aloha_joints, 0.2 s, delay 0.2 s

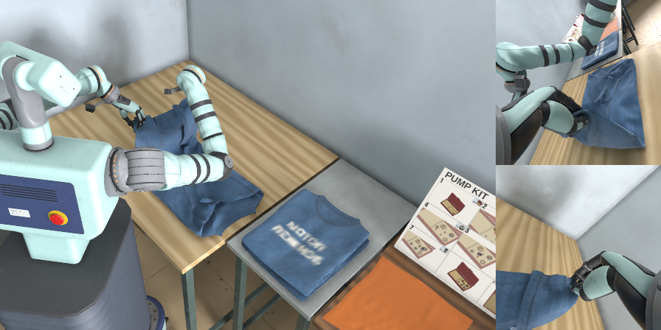R joints 45 39 -10 104 70 -105 53, 576 -249 224, 15 3 -99, 97 18 15, 0, tips 13 37 102, 17 47 104, 3 46 103. L joints 68 23 -46 106 97 -87 23, 393 -103 225, 2 -9 -100, -9 99 -10, 0, tips 14 -37 103, 16 -49 105, 4 -48 104. Torso joints 261. Base. Camera -716 -560 1174, 72 5 -69, 11 -99 5
[1.190, 0.409, -0.796, 1.850, 1.689, -1.526, 0.408, 0.00, 0.014, -0.037, 0.103, 0.016, -0.049, 0.105, 0.004, -0.048, 0.104, 0.792, 0.677, -0.170, 1.812, 1.219, -1.832, 0.928, 0.00, 0.013, 0.037, 0.102, 0.017, 0.047, 0.104, 0.003, 0.046, 0.103, 0.261, 0.000, 0.000, 0.000]

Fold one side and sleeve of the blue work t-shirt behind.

[1.196, 0.404, -0.801, 1.850, 1.685, -1.528, 0.419, 0.00, 0.015, -0.051, 0.096, 0.016, -0.036, 0.100, 0.004, -0.044, 0.102, 0.785, 0.683, -0.163, 1.819, 1.224, -1.831, 0.926, 0.00, 0.015, 0.049, 0.097, 0.017, 0.037, 0.100, 0.004, 0.044, 0.102, 0.261, -0.004, -0.004, 0.000]
